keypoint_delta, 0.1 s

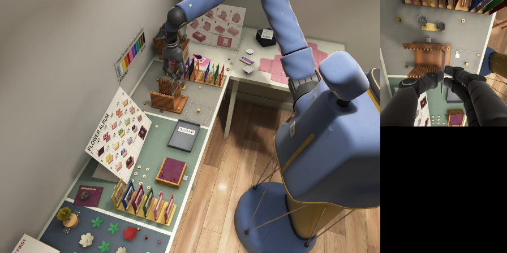R -74 991 1133, 7 99 -10, 95 -9 -29, 0, tips 0 -10 176, 15 8 178, -15 8 178. Base. Camera 1204, 1 78 62, 100 -1 0

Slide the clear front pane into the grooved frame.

R499506498502500505502499505t500516492i500488495m500488495 B500500500
